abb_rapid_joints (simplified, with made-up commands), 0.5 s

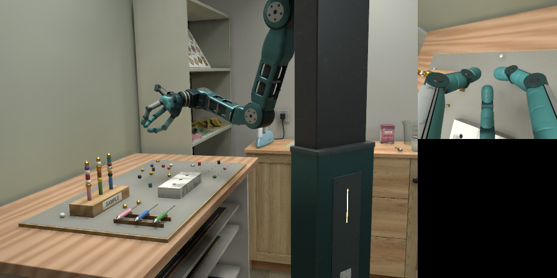R joints -17 12 98 83 -74 88, 472 327 225, 26 75 -60, 30 -66 -69, 23, tips 0 -19 152, 17 10 152, -17 10 152. Torso joints 813. Base. Camera -919 896 405, 85 -51 -16, -52 -86 -3
MoveAbsJ [-17.1,12.1,98.0,82.8,-74.1,87.6], v10, fine, tool0;
g_MoveTo 22.7;
Set_thumb [0.0,-19.4,152.2];
Set_index [17.1,9.9,152.2];
Set_middle [-17.1,9.9,152.2];
Set_torso [812.5];
Set_base [0.0,0.0,0.0];

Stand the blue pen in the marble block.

MoveAbsJ [-17.3,12.0,98.2,82.6,-73.9,87.6], v150, fine, tool0;
g_MoveTo 23.1;
Set_thumb [0.0,-19.3,152.2];
Set_index [17.3,10.2,152.4];
Set_middle [-17.3,10.2,152.4];
Set_base [-2.5,0.0,6.7];
